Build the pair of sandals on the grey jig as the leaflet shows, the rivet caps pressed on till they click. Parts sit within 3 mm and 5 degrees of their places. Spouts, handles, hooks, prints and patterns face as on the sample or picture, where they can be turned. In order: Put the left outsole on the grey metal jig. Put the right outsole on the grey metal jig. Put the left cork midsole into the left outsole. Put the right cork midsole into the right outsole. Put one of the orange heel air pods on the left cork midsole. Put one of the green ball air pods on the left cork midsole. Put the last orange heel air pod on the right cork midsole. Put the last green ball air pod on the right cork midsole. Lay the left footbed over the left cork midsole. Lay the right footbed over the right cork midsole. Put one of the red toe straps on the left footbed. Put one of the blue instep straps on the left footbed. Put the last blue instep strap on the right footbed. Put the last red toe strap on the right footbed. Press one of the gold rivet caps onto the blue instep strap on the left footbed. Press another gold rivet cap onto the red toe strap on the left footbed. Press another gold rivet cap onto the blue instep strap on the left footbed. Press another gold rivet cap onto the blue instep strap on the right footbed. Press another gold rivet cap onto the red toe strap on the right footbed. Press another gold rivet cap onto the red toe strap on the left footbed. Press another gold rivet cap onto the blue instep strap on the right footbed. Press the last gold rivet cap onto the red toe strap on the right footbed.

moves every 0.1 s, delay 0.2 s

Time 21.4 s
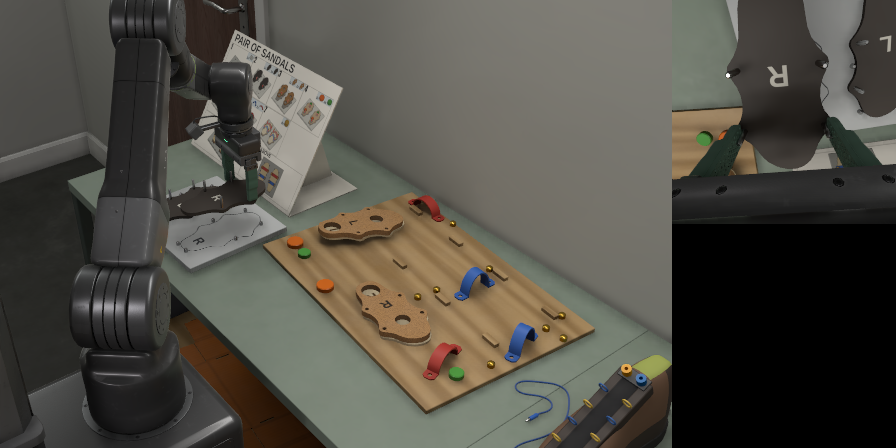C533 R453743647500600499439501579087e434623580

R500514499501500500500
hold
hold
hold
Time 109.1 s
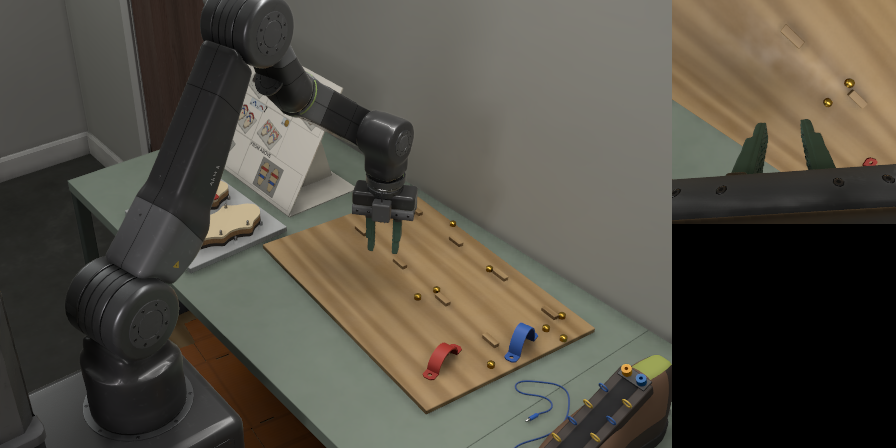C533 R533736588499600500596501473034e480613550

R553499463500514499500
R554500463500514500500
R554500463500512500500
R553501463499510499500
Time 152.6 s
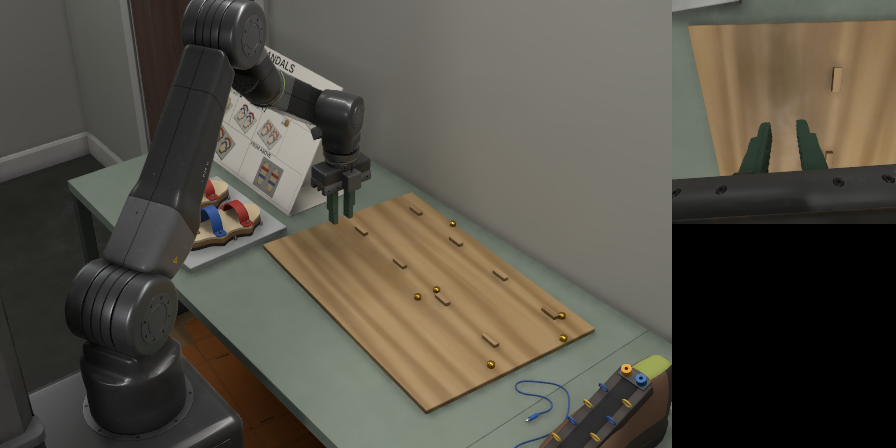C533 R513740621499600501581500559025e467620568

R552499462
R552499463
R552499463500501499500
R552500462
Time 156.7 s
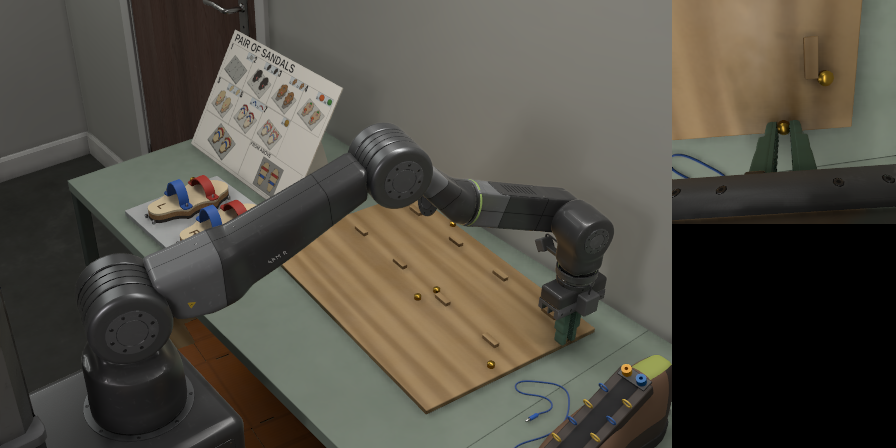C533 R606759556500600500584500554012e525660539

R499489500
R496477501
R486464507
R474458514
R462461521
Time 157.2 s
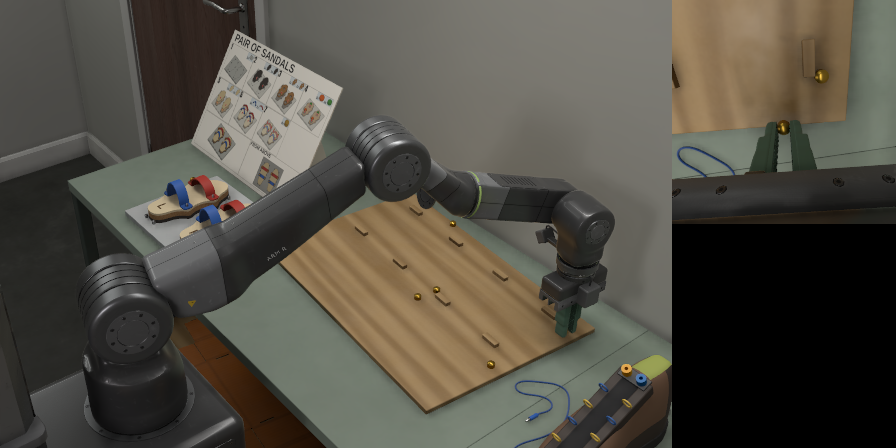C533 R604751558500600501584499554012e522652539

R452470525
R448479528499499501500
R446484529
R445489530500499501500
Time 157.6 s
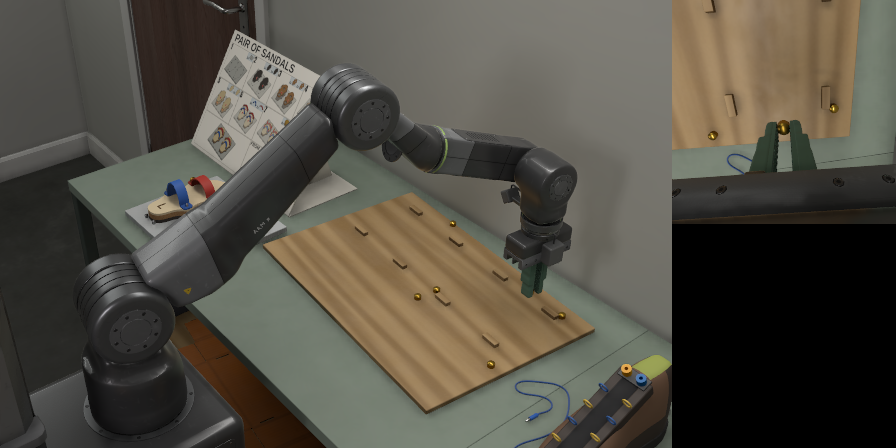C533 R582737570500600500584500555012e508633543

R445492530
R445495530500499500500
R445497530
R445498530501499500500
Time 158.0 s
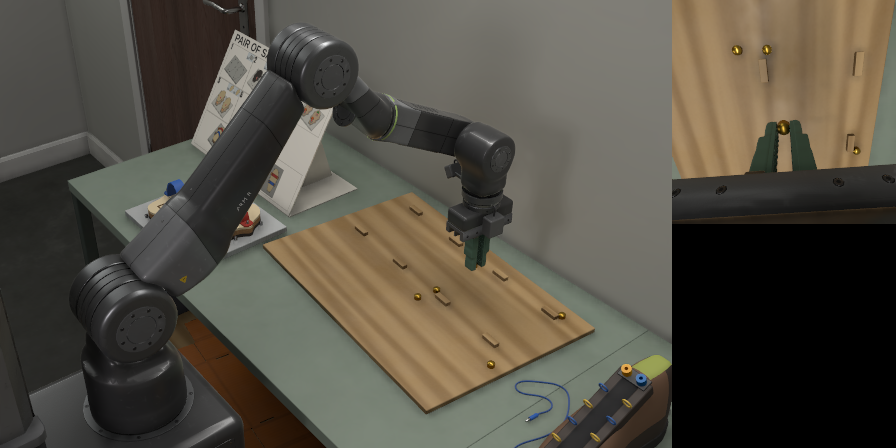C533 R561734581500600500583500556012e494621548

R445499529501498501500
R445499529
R445499530500499500500
R445499530500499500500
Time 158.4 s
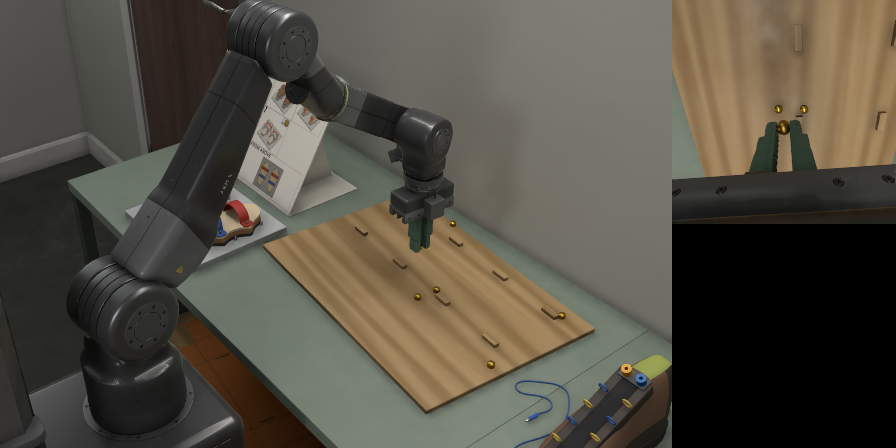C533 R535734596500600500582500557012e480615554

R444499529
R445499529501499501500
R445499529
R446499530500498500500
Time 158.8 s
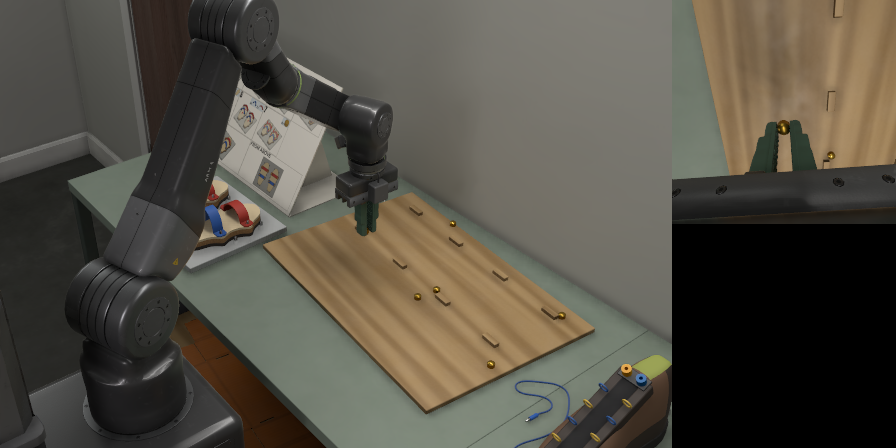C533 R513734608500600500581500558012e466612559

R446499530
R445499529
R445499528501499501500
R445499529
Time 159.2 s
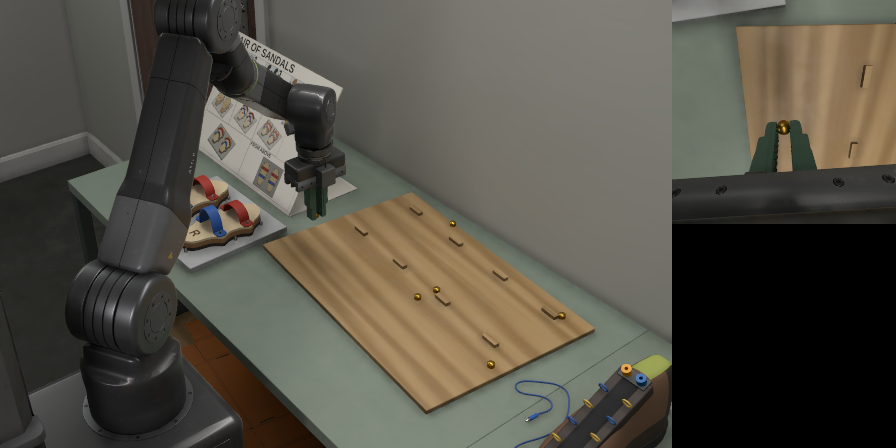C533 R489734621501600500580500560012e453611564

R446499529500499501500
R446499529500499500500
R446499529501499500500
R445498529501499501500
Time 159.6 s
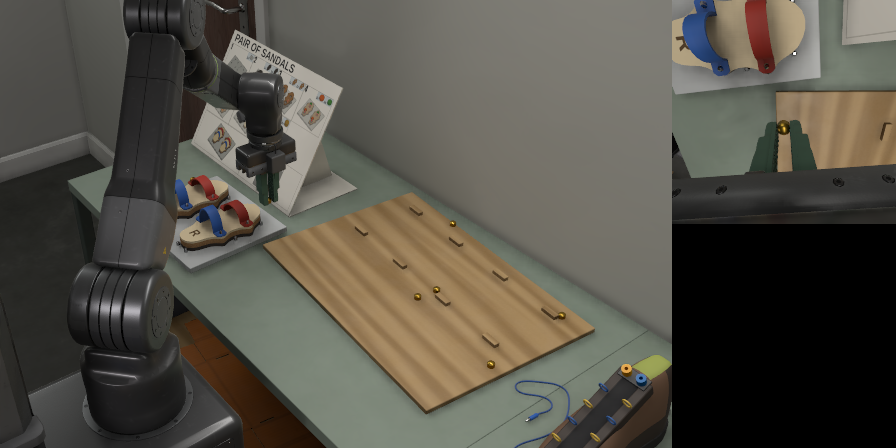C533 R462734636500600500579500561012e440613570

R445500529
R446503529500499500500
R448508528
R454517524
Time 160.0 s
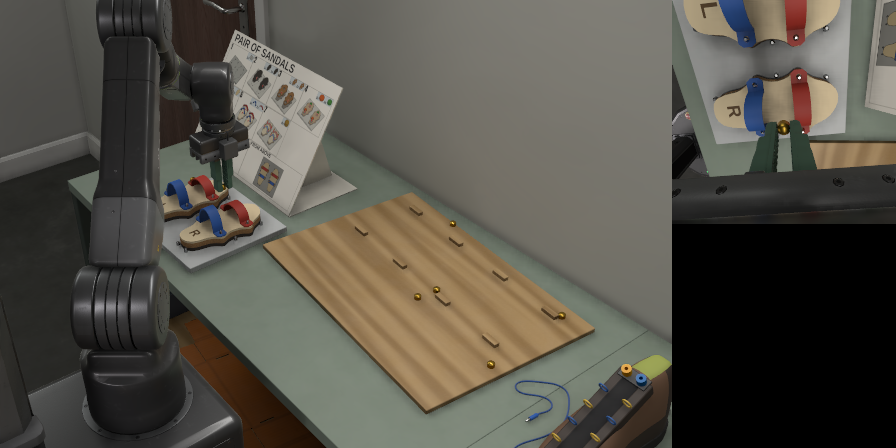C533 R438735649500600500578500562012e428618576

R463525519501499501500
R479527511
R493523503
R500513499
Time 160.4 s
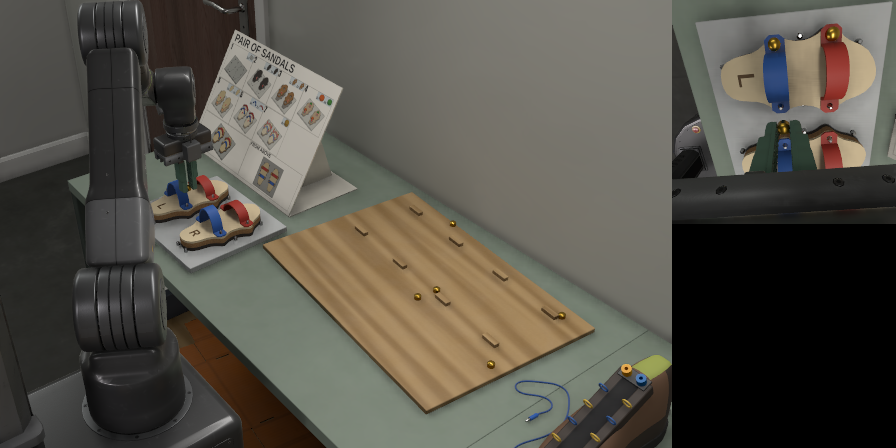C533 R425746656500600500578500563012e419628583

hold
hold
hold
hold
hold
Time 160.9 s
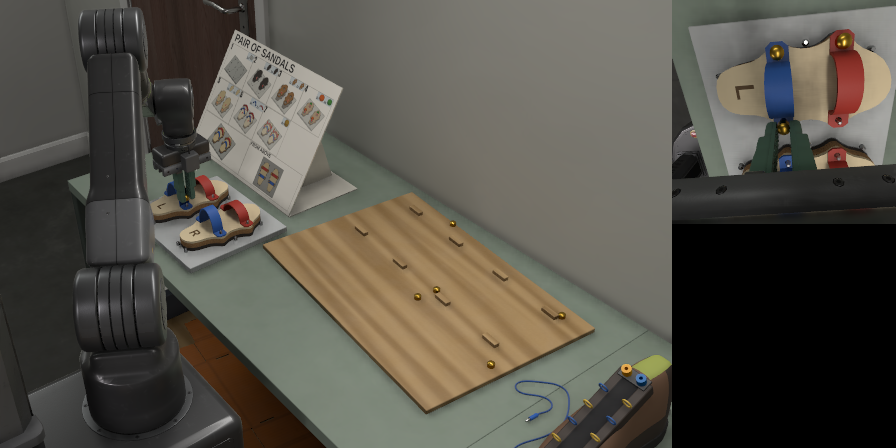C533 R425748656500600501578500563012e419630585

R501499497
hold
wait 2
R500503499500501500500
R500506499
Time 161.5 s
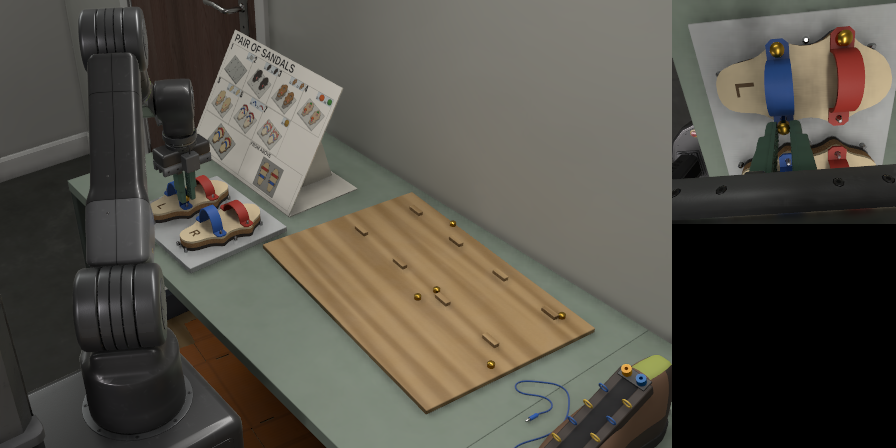C533 R425748656500600501578500563012e419629584

R500506500
R500505500
R500506499
R501508499
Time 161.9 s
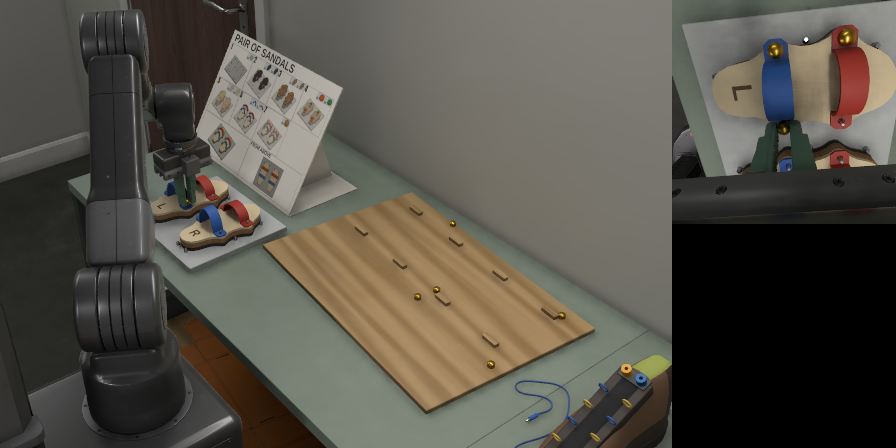C533 R425751656500600500578500562012e419631586

R500508499
R500511499
hold
hold
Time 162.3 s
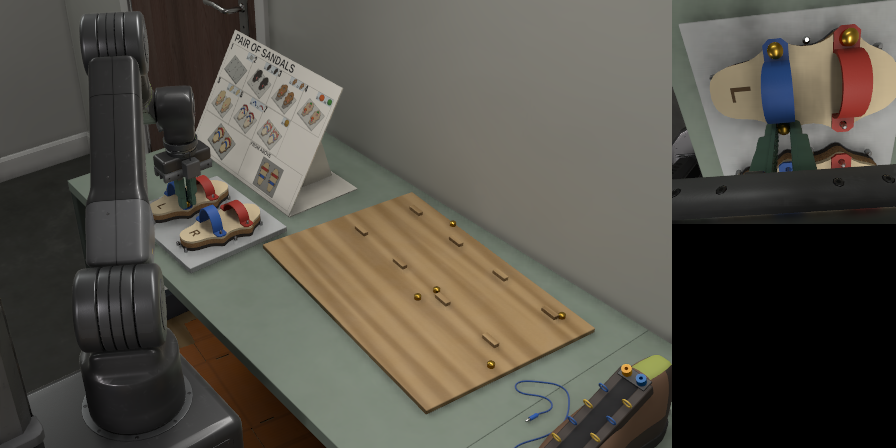C533 R425752656500600501578500562012e419632586

R501505499
R501500499500500500513
R501499499
hold
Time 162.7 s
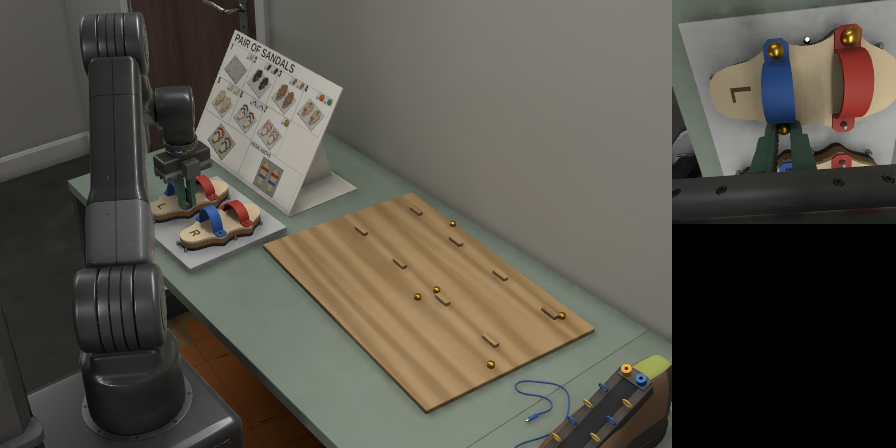C533 R425752656500600500578500562012e419632586

hold
hold
hold
R500496499
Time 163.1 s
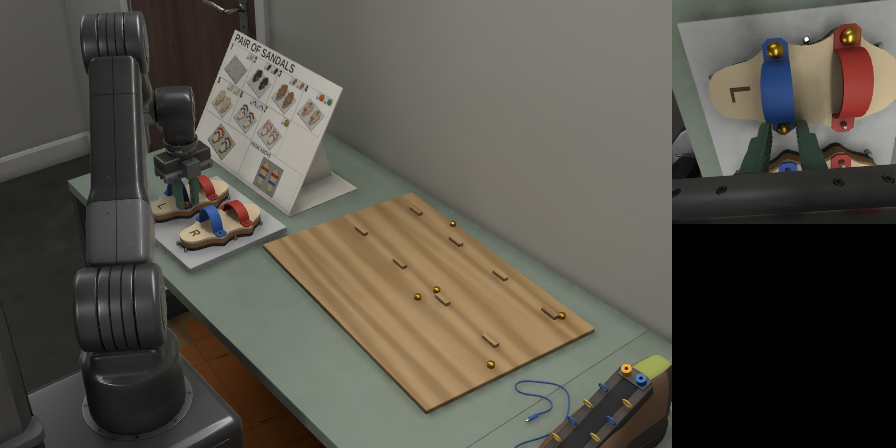C533 R426752656500600501578500562025e419632586

R500484499
R502471498
R515467490
R531471480
R544480473
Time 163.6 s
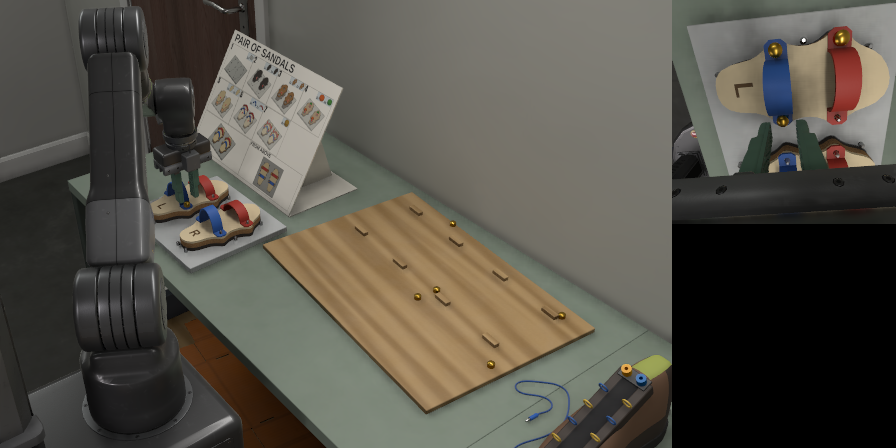C533 R428742655500600501578500562025e421625582

R552489468499501500500
R556496466499502500500
R556499466
R556500466500502499500
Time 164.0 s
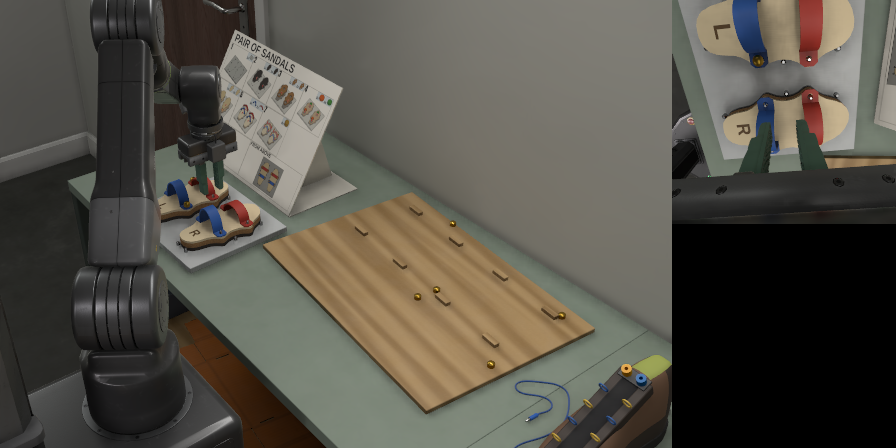C533 R450736642499600500579500561025e432617574

R556500466500502499500
R556500466
R556499466500502500500
R555499465
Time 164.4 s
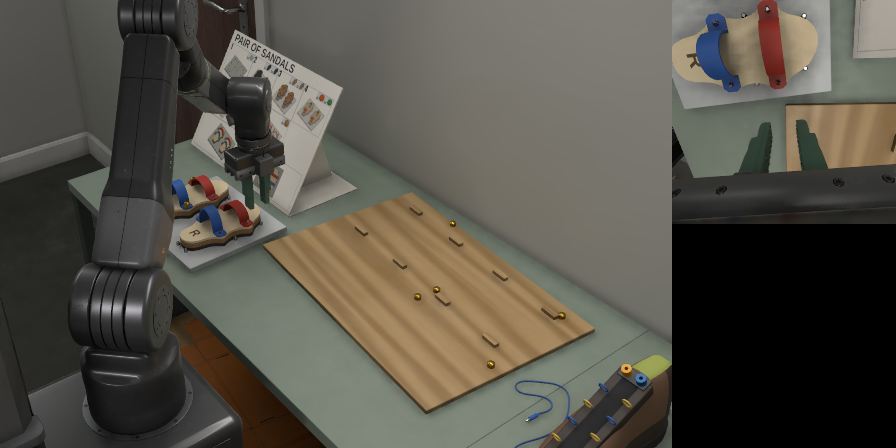C533 R472737629500600500580500559025e446613568

R555499465500502499500
R556499466500502499500
R556500466
R556501466500502500500
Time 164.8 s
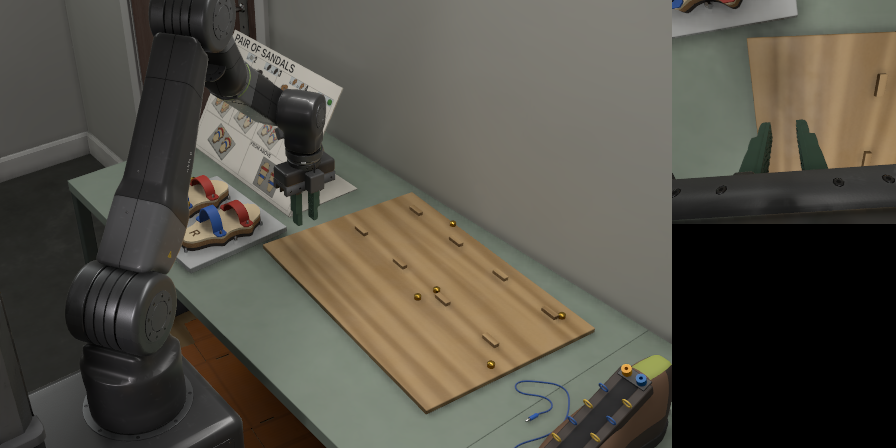C533 R496736615500600501582500557025e459611562

R555502466
R555505466499502499500
R554509467
R551518469
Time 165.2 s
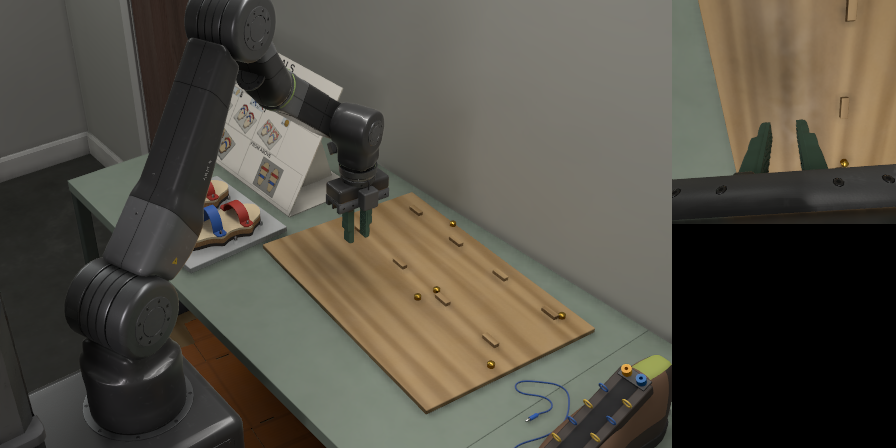C533 R521737600499600501583500555025e474613557

R544526473500501500500
R528528482
R512525492
R502514498
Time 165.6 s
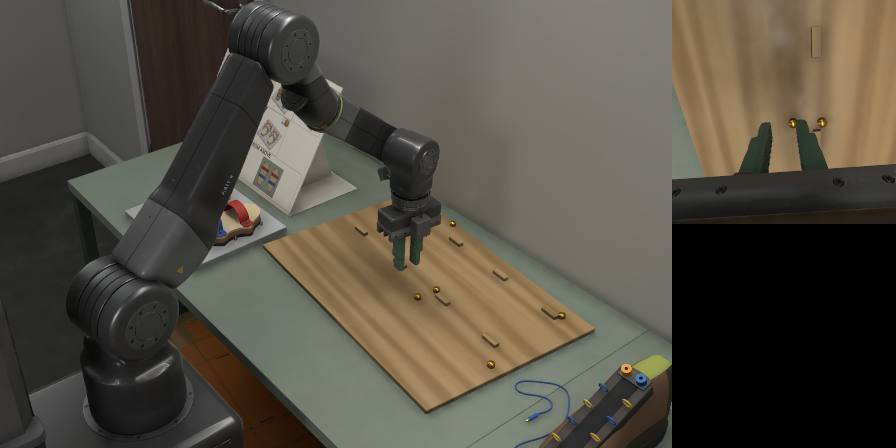C533 R543748587499600500584501554025e488622555

R499504499
hold
hold
hold
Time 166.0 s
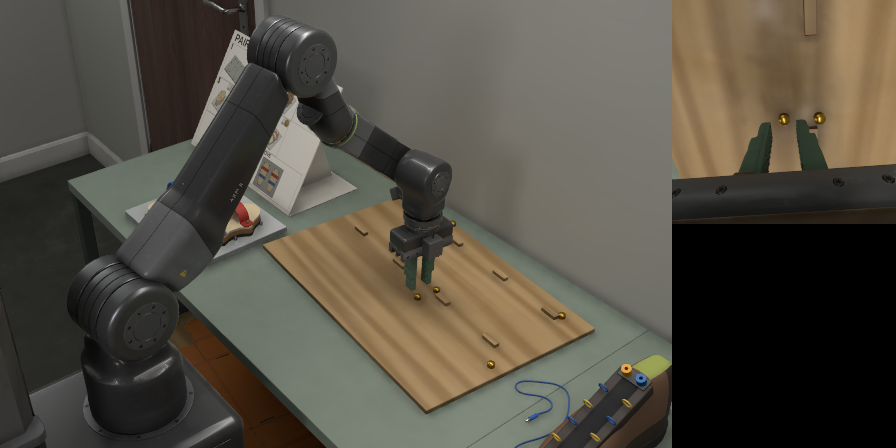C533 R543752587499600500584500554025e490624556

hold
R499500500
R499500501
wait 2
R499499499
